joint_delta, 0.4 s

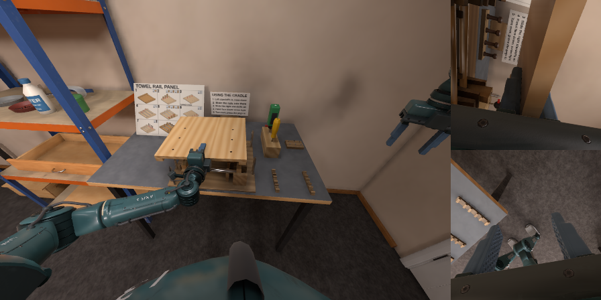R joints -47 131 27 63 127 -81 -155, 511 -493 261, -2 0 -100, -49 -87 1, 62. L joints 41 37 -73 108 -40 -65 3, 571 134 157, 100 -1 -2, 2 2 100, 12. Torso joints 360. Base. Head 5 40. Camera 115 8 538, 76 7 -64, 9 -100 0

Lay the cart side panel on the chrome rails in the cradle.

R502498499504499501501500 L507443487464463485499488 B500500500
